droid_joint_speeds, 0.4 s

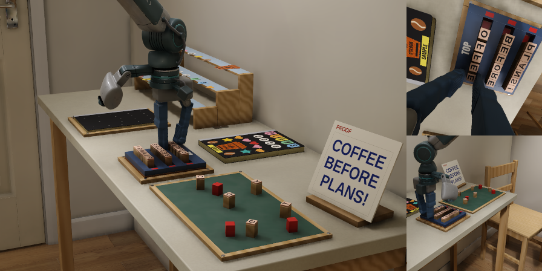R joints -16 69 61 0 50 -54, 712 199 28, 0 0 -100, -94 34 0, 21. Torso joints 266. Camera -233 -922 502, 66 69 -30, 73 -69 0

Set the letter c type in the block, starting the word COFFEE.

[0.00, -0.03, 0.02, 0.00, 0.01, 0.00, 0.77, 0.000]
